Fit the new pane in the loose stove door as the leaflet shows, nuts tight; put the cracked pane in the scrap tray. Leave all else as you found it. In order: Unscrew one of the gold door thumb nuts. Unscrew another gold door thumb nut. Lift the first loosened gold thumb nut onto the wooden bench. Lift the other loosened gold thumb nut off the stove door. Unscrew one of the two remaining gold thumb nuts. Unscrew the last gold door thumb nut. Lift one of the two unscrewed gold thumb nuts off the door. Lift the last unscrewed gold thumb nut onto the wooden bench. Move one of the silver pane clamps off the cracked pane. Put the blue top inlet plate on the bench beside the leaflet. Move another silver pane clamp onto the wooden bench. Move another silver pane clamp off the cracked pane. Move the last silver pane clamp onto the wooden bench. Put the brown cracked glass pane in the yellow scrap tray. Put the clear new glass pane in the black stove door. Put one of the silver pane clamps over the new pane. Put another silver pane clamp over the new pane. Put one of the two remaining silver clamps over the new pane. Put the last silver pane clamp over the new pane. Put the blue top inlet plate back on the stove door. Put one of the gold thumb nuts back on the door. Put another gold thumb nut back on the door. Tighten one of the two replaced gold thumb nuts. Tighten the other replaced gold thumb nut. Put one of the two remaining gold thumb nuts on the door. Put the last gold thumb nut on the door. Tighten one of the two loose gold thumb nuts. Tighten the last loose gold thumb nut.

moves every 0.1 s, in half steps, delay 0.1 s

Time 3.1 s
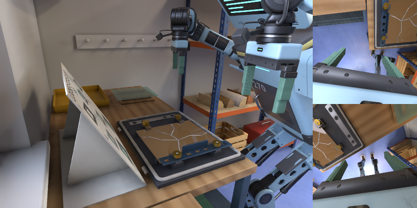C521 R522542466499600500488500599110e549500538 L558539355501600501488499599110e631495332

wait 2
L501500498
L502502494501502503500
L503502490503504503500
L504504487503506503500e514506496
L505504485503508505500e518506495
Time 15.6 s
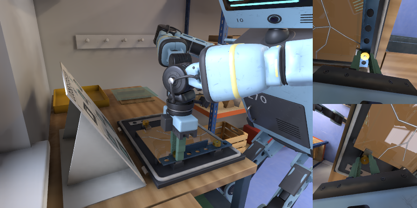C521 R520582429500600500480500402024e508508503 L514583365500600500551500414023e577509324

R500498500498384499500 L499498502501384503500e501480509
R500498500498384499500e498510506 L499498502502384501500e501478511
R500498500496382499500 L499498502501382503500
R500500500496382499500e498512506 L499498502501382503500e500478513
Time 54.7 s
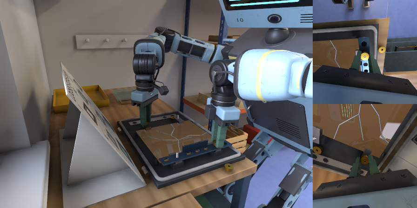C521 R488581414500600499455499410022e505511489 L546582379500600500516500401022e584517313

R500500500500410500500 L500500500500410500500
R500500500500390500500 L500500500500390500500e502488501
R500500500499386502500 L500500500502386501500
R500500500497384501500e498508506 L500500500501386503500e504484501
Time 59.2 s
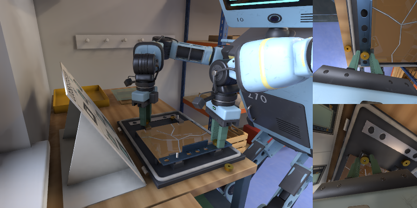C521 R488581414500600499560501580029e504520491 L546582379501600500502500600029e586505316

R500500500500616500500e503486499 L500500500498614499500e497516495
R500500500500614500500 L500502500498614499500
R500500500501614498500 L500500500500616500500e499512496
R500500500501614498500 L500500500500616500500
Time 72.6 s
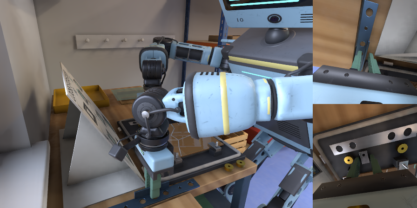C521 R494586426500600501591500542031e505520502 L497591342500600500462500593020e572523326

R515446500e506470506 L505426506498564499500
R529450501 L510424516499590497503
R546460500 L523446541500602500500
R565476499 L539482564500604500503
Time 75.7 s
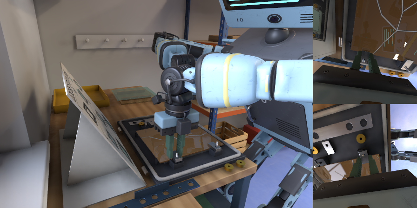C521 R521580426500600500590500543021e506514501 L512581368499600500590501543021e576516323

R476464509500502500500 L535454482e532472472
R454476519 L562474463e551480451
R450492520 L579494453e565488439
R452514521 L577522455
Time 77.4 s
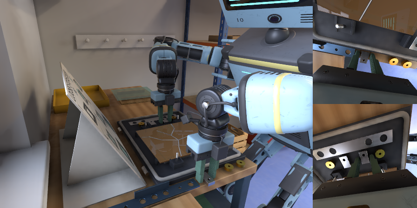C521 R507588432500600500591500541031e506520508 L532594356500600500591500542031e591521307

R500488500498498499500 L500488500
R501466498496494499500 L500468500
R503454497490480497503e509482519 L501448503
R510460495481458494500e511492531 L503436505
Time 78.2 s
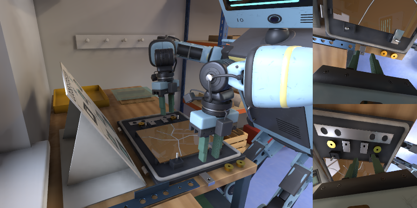C521 R510577430510597477560512579042e511523522 L535577360499600500591501542031e591513308

R519482491446420511504 L530498572e475482526
R518482491444424518500 L532502573e473488527
R518482491442428524504 L528504565e476492524
R517480493441432528500 L523504553e478494523
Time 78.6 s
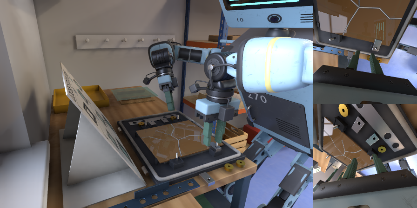C521 R514573428522584450505550586050e517530533 L541577376499600500591501542031e586509314

R514482494448444526500 L517502541
R508490496470470516500 L510500522
R503498499492490506500
hold
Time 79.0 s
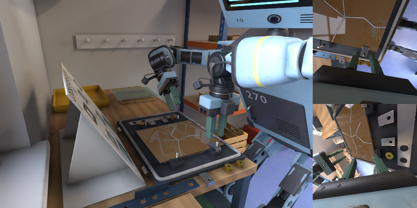C521 R516570427529571435471571564050e520534538 L544577383499600500591501542031e583509317

hold
hold
hold
hold
L497520501
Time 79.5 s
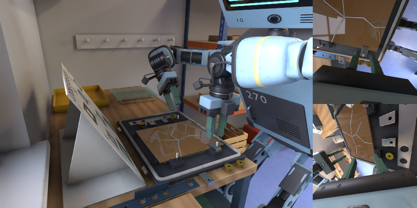C521 R517570427529571436470570565050e520534538 L544577382499600500591500542031e584509316

L497538501
L497542501
L500532500500498500500
L500518500
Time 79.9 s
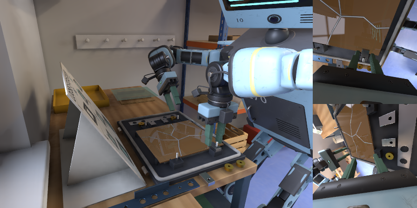C521 R516570427529571436470570565050e520534538 L544585383500600500590500543031e582513317

hold
hold
L500500500500500500469
hold
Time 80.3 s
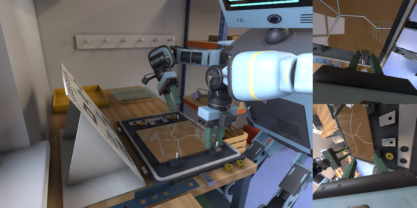C521 R517570427529571436470570565050e520534538 L544586383500600500590500543022e582514317

hold
hold
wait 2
L500478500
L501456498e511470499
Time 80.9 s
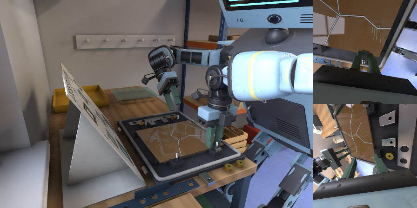C521 R516570427529571436470570565050e520534538 L544582383500600500590500543021e582513317

L498446485
L496452465
L495472429
L493494408500502500500
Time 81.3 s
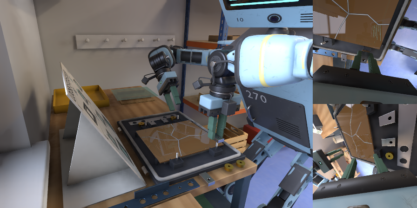C521 R516570427529571436470570565050e520533538 L543574375500600500590500543021e588509312

L493522414
L493544435e527526473
L495564463e511528485
R500500500 L498576487500500500500e495534494
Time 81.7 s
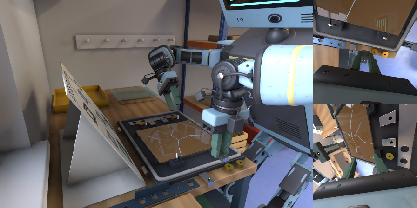C521 R517570427529571436470570565050e520534538 L542583360500600500591500542021e595515305

L501564498
L500542500
L500520500
L500506500
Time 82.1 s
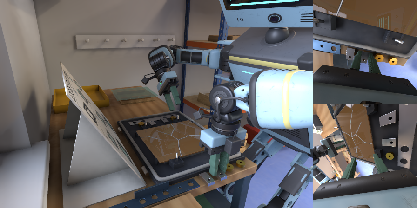C521 R517570427529571436470570565050e520533538 L542593360500600500591500542021e594520305

hold
hold
R500500500498500499500 L502502501500500500510
R497502497 L502498501
R485510481 L500478500
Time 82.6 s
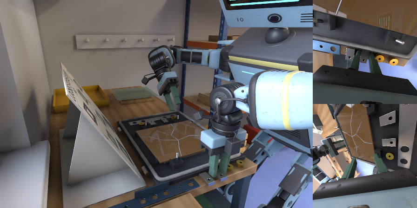C521 R516570427529571435471571564050e520534538 L542593360500600500591500542031e594520305

R471520464500498500500 L500452500
R462530455500496500500 L504430501
R458536452 L513414504e519454500
R472542462 L535414509e528452496
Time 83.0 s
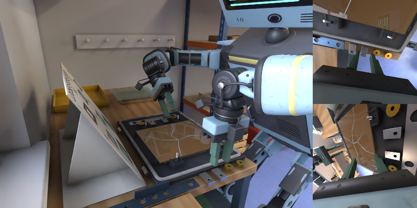C521 R509576418531570436469571563050e513537528 L543579360499600500591500542031e597513305

R487546475500500500500 L553422512e536458492
R500534481 L555438511e534470492
R508516481 L543454509e527478494
R506504487 L525478506e516488495
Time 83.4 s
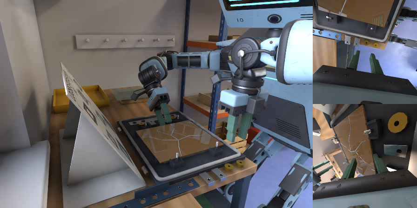C521 R508583413531571436469571564050e511540523 L554565363499600500591501542031e604506303

R505500491500500500496 L508494502
R504494493
R504486495498500499490
R504470493494500498500e500490500
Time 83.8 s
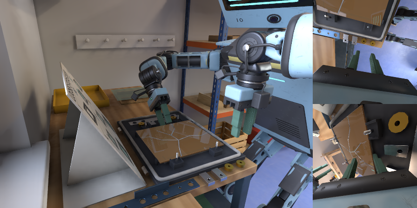C521 R507582414530571437469570565042e511539523 L554564363500600500591500542031e604505303

R505460489490498497492e501488504
R509464486483500493500
R509466484476500488492 L501500498
R510466480471500485500
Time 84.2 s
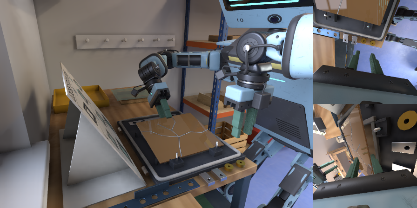C521 R509574411535560428474580554027e512539525 L555564363500600500591500542031e604505303

R512466476471500485495
R510470480474500488500
R511476478480500492477
R510486480487500494500
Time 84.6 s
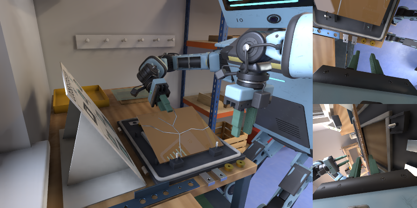C521 R510569408539546420480589541008e513544526 L555564363500600500591500542031e604505303

hold
R501502496
hold
hold
R499474502
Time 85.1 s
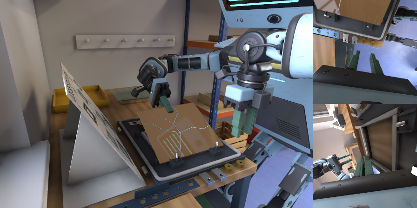C521 R511568408539544419481590539004e513544526 L555564363500600500591500542031e604505303

R495444509500502500500
R480424530498512499500e516462536
R469422553498524499500
R454424574498538499500
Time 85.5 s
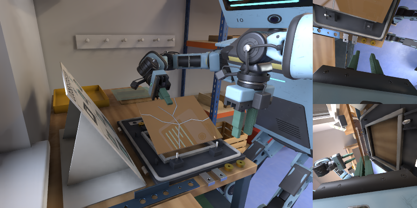C521 R508557412534545417483589541004e516537532 L555564362500600500591500542031e604505303

R446428588498546499500
R441428595498550499500
R441430595500550500500
R441430595498550499500
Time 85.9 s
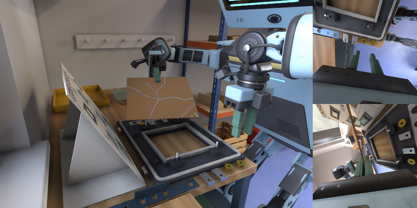C521 R496542431503546411499589546004e531531550 L555564363500600500591500542031e604505303

R441430597497550501500
R442430599497550501500
R440430599498550499500
R439434596498548499500
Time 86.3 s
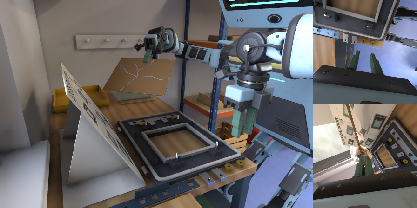C521 R482525456466547419519588543004e543529558 L555564363500600500591500542031e604505303

R434442591499546502500
R427458580499544502500
R420474567497540501500
R413496552497536501500
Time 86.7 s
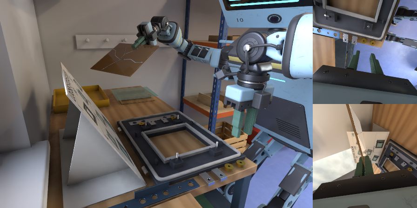C521 R469517472443547433531588536004e545529559 L555564363500600500591500542031e604505303

R406512540499532502500
R399532523499528502500
R390548512499524502500e460498473 Le500502500
R386558504499522502500
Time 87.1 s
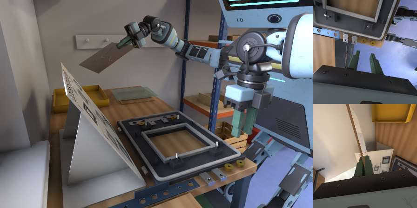C521 R448521480429547448539588527004e537529555 L555564363500600500591500542031e604505303

R388556503499520502500
R406554500500518500500
R427542498501514503500
R459522496
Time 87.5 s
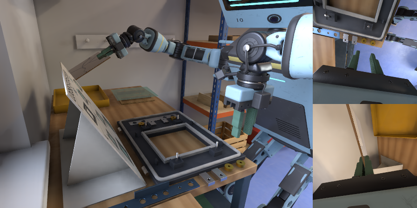C521 R426533481422548460543588521004e528530547 L554564363500600500591500542031e604505303

hold
hold
R501498498499500504500
hold
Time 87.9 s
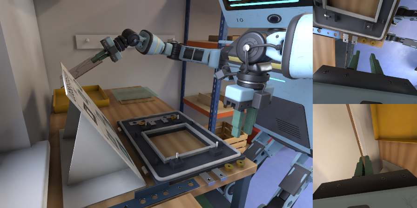C521 R422534481421548461543588521004e527530546 L555564363500600500591500542031e604505303

hold
hold
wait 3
R503496499497500503500
hold
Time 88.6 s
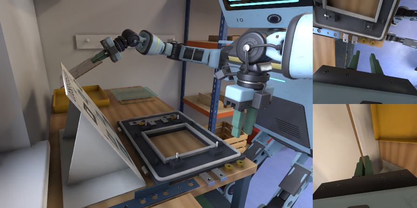C521 R422535481421547461543588520004e527530546 L555564363500600500591500542031e604505303

hold
R500494500
hold
B500499500
B500495499
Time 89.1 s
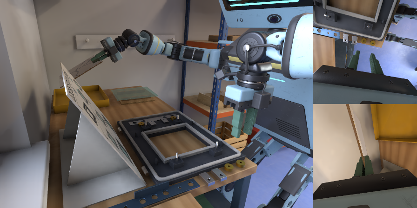C521 R422534481421547461543588520004e527530546 L555564363500600500591500542031e604505303

B501491499
B502486498
B502481498
B502476498
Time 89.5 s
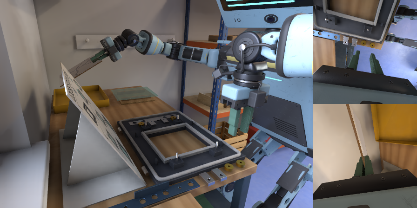C521 R420534486421547461543588520004e524530551 L552564367500600500591500542031e600505308

B503473497
B503470496
B503467496
R500498500 B504465497
